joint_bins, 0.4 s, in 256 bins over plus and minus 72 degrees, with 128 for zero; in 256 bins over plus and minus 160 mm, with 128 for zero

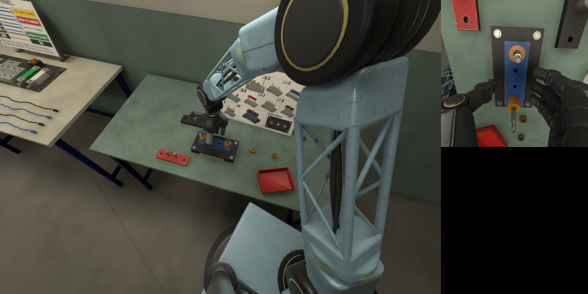R joints -49 33 10 111 -9 38 50, 388 520 105, -1 0 -100, 97 25 -1, 62, tips 0 -44 175, 30 42 178, 0 42 178, -30 42 178. Torso joints 486. Camera -2 240 821, 43 27 -86, 53 -85 0

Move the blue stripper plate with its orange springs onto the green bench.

127 134 126 129 127 122 129 94 128 131 128 128 125 128 128 125 128 128 124 128 128
